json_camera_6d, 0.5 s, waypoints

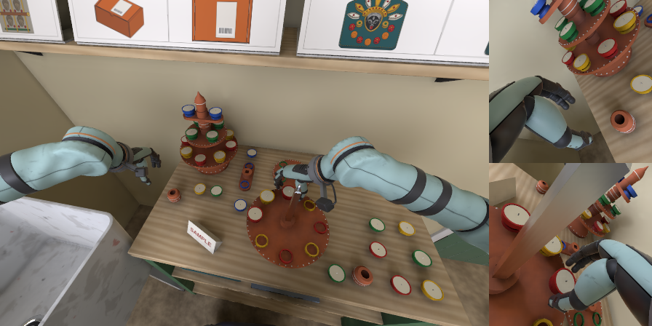R 118 75 503, 1 67 74, -73 -50 47, 48, tips 12 9 105, 18 70 106, 3 70 106. L -258 27 528, 1 67 74, -5 74 -67, 49, tips 13 -9 104, 18 -70 106, 3 -70 105. Base. Camera 1290, -1 -67 -74
{"right": {"position": [0.118, 0.075, 0.503], "rotation": [-0.687, 0.544, -0.482, -0.727, -0.503, 0.468], "gripper": 0.048, "thumb": [0.012, 0.009, 0.105], "index": [0.018, 0.070, 0.106], "middle": [0.003, 0.070, 0.106]}, "left": {"position": [-0.258, 0.027, 0.528], "rotation": [0.999, 0.030, -0.041, -0.050, 0.741, -0.669], "gripper": 0.049, "thumb": [0.013, -0.009, 0.104], "index": [0.018, -0.070, 0.106], "middle": [0.003, -0.070, 0.105]}, "base": [0.000, 0.000, 0.000]}

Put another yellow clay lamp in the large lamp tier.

{"right": {"position": [0.184, 0.069, 0.475], "rotation": [-0.577, 0.609, -0.544, -0.817, -0.419, 0.397], "gripper": 0.049, "thumb": [0.013, 0.009, 0.105], "index": [0.018, 0.070, 0.106], "middle": [0.003, 0.069, 0.106]}, "left": {"position": [-0.258, 0.027, 0.528], "rotation": [0.999, 0.031, -0.041, -0.050, 0.742, -0.669], "gripper": 0.048, "thumb": [0.013, -0.008, 0.104], "index": [0.018, -0.069, 0.106], "middle": [0.003, -0.069, 0.105]}, "base": [0.000, 0.000, 0.000]}
